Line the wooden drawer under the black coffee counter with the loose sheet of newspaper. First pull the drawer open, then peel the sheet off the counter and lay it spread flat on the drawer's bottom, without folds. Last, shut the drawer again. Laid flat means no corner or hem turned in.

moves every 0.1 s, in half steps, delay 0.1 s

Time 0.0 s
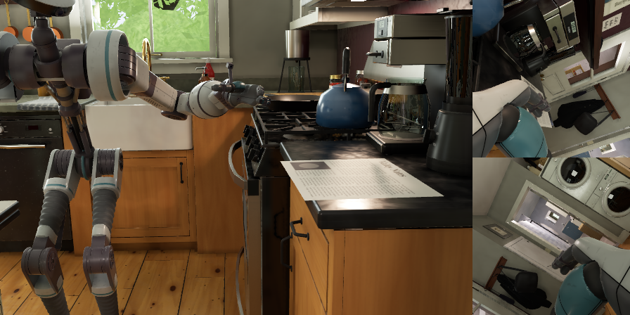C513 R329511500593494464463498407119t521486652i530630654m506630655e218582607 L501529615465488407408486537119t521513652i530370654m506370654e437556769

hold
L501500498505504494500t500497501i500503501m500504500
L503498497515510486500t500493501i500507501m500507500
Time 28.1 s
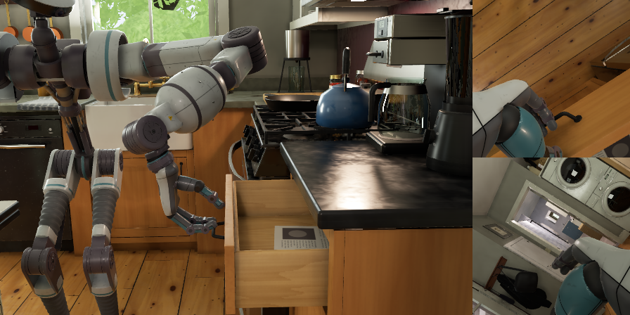C513 R329511500593494464464498407119t521486652i530630654m506630655e218582607 L487595532591542501542409500027t521465652i530418655m506418655e507500607

L608500501t500505502e528510556
L608500501e523512549
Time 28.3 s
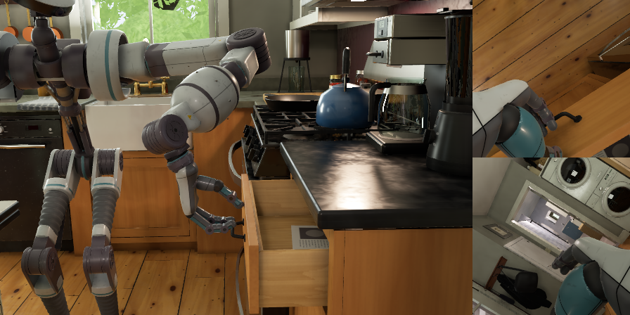C513 R329511500593494464463498407119t521486652i530630654m506630655e218582607 L501595532590543501543409500027t521465653i530418655m506418655e511501616

L605500501e519508545
L598500500e517508538
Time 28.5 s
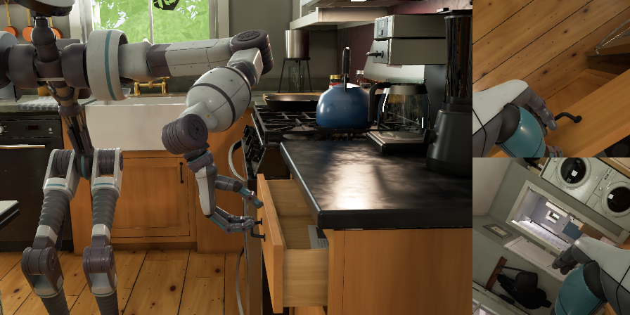C513 R329511500593494464463498407119t521486652i530630654m506630655e218582607 L510595532591542501542409500027t521466654i530418655m506418655e512502618

L585500499e512510532
L571500500t500505500
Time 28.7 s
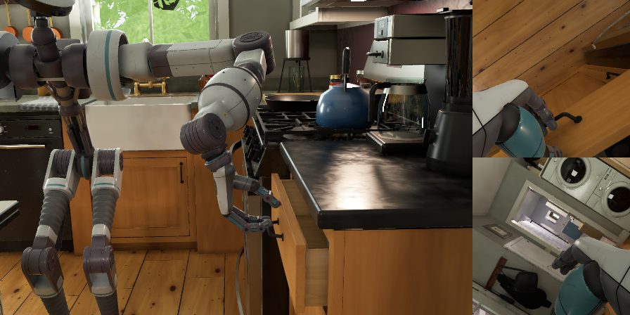C513 R329511500593494464463498407119t521486652i530630654m506630655e218582607 L522595532591543501543409500028t521466654i530418655m506418655e515503624

L555500500
L545500499
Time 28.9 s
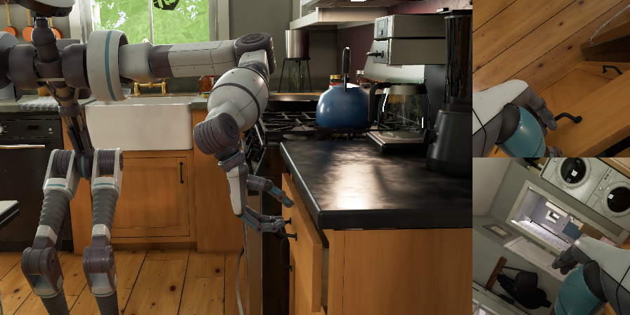C513 R329511500593494464463498407119t521486652i530630654m506630655e218582607 L527595532591542501542409500028t521466653i530418655m506418655e515503625

L537500500
L531498501
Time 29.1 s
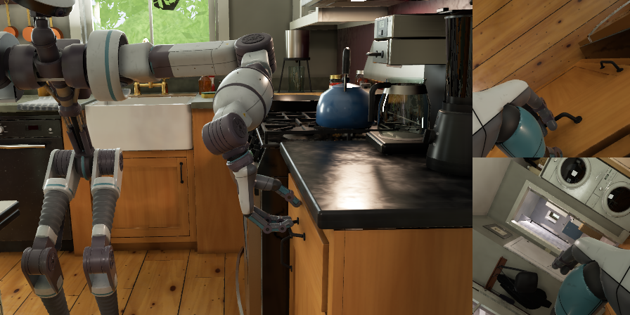C513 R329511500593494464463498407119t521486652i530630654m506630655e218582607 L531595532591542501542409500029t521467653i530418655m506418655e515504626

L518498500
L513502500t500506501
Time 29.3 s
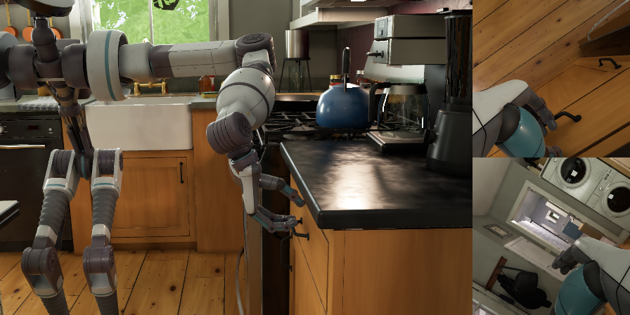C513 R329511500593494464463498407119t521486652i530630654m506630655e218582607 L533594532591542501542409500025t521464652i530418655m506418655e516504627

hold
Lt500508502
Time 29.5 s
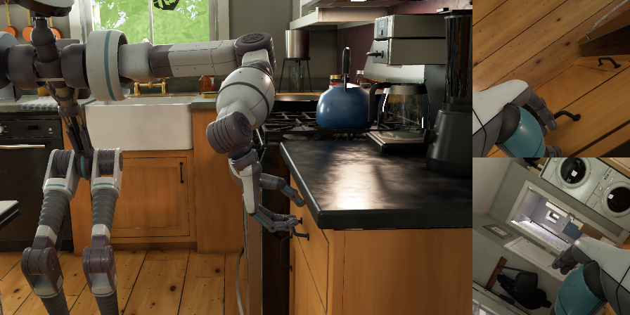C513 R329511500593494464463498407119t521486652i530630654m506630655e218582607 L533594532591542501542409500025t521463652i530418655m506418655e516504627

L507504501t500509502
L492500501
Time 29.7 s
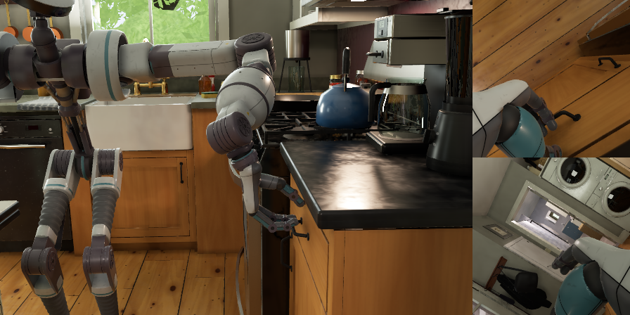C513 R329511500593494464463498407119t521486652i530630654m506630655e218582607 L533594532591541501541409500025t521463652i530418655m506418655e516504627

L470494501t500512502i500498500m500497499
L448488500t501514501i500494500m500494499
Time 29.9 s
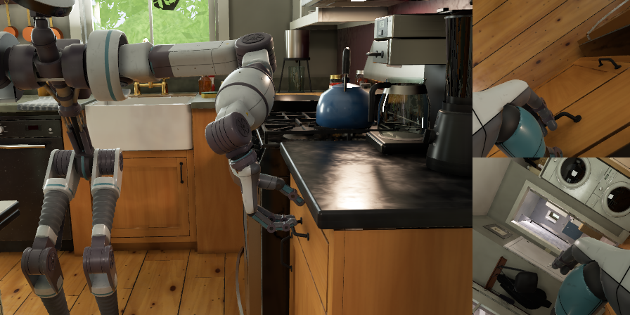C513 R329511500593494464463498407119t521486652i530630654m506630655e218582607 L531594532591542501542409500034t521472654i530418655m506417654e516503627

L430484498t500507500i500491500m500491500
L422482499t500504499i500490500m500490500e494496482
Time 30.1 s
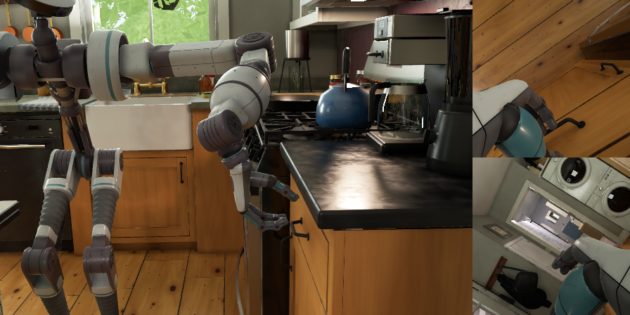C513 R329511500593494464463498407119t521486652i530630654m506630655e218582607 L525593532591542500542409500043t522477654i530414655m506414654e515503626

L421482500t500502499i500492500m500492500
L425486501i500495500m500495500
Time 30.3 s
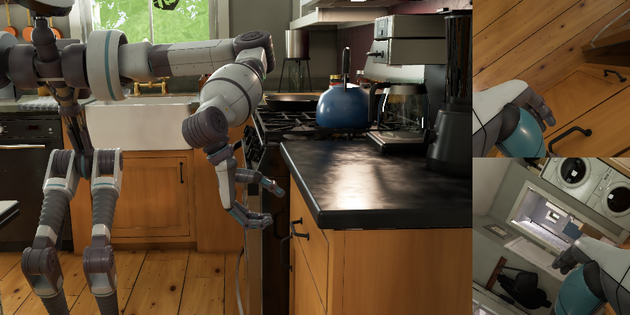C513 R329511500593494464463498407119t521486652i530630654m506630655e218582607 L515591532591542500542409500053t522479653i530406655m506406654e514502623

L432486499
L442488500
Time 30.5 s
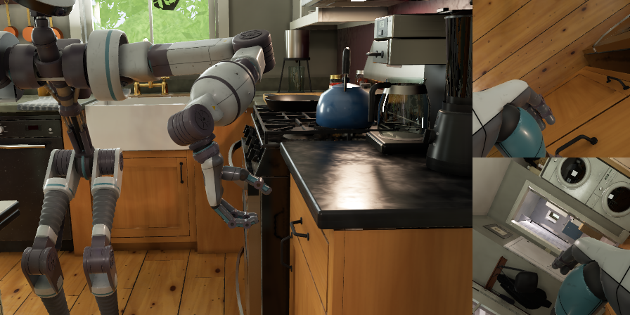C513 R329511500593494464463498407119t521486652i530630654m506630655e218582607 L509589532591542500542409500055t522480653i530404655m506404654e514501622

L456490499
L476494500
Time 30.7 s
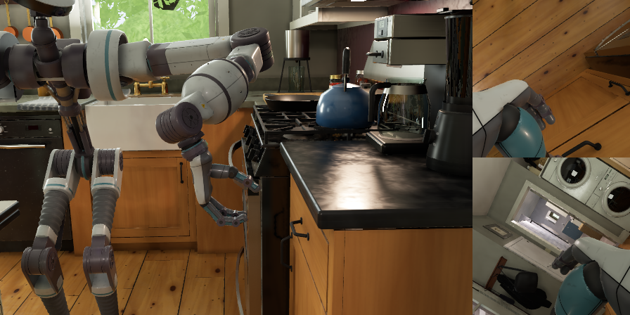C513 R329511500593494464463498407119t521486652i530630654m506630655e218582607 L503588532591542500542409500056t522480653i530404655m506404654e512500619

hold
hold
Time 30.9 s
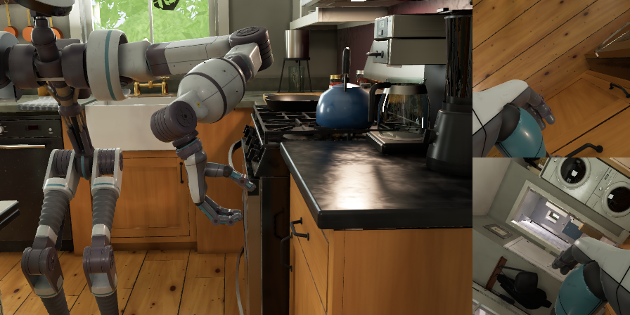C513 R329511500593494464463498407119t521486652i530630654m506630655e218582607 L501588532591542501542409500056t522480653i530404655m506404654e512499618

hold
hold
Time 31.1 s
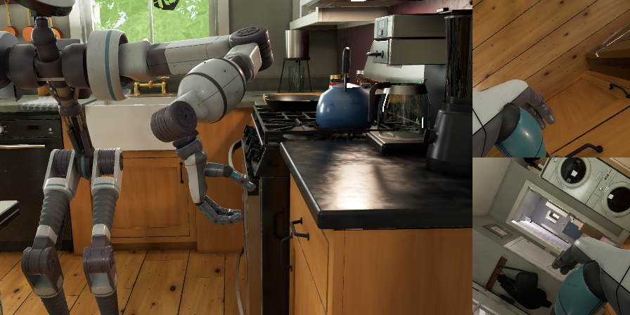C513 R329511500593494464463498407119t521486652i530630654m506630655e218582607 L501588532591542501542409500056t522480653i530404655m506404654e512499618

hold
L500500500
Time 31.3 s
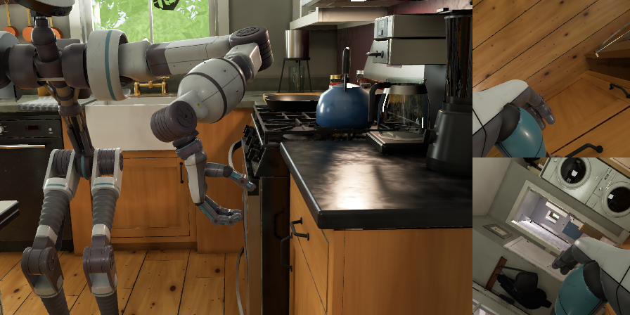C513 R329511500593494464463498407119t521486652i530630654m506630655e218582607 L501588532591542501542409500056t522480653i530404655m506404654e512499618

hold
hold
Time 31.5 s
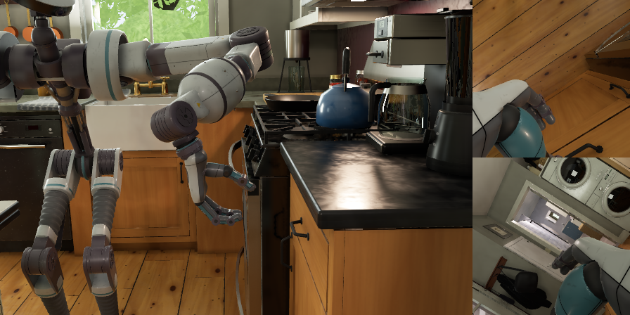C513 R329511500593494464463498407119t521486652i530630654m506630655e218582607 L501588532591542501542409500056t522480653i530404655m506404654e512499618

hold
hold
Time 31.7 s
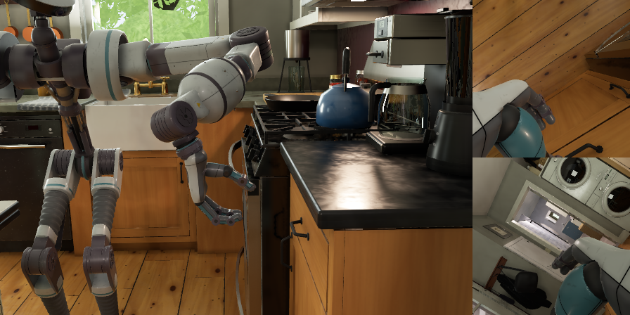C513 R329511500593494464463498407119t521486652i530630654m506630655e218582607 L501588532591542501542409500056t522480653i530404655m506404654e512499618

hold
hold
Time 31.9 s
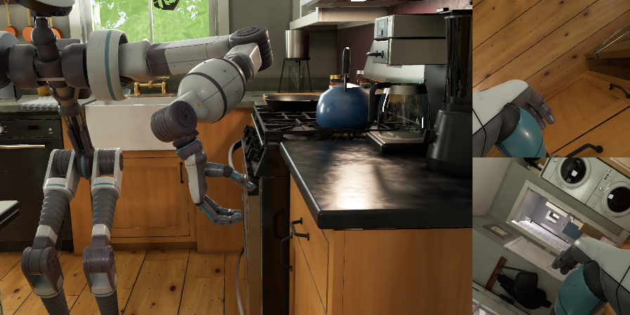C513 R329511500593494464463498407119t521486652i530630654m506630655e218582607 L501588532591542501542409500056t522480653i530404655m506404654e512499618

hold
hold
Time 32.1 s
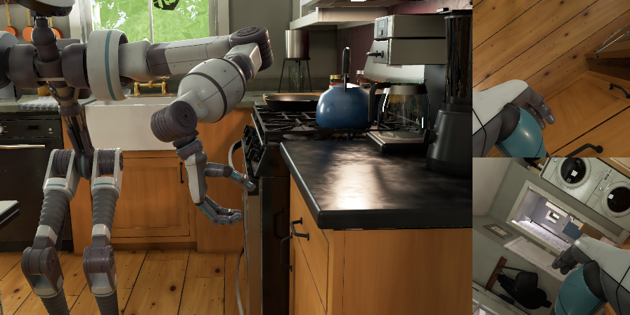C513 R329511500593494464463498407119t521486652i530630654m506630655e218582607 L501588532591542501542409500056t522480653i530404655m506404654e512499618

hold
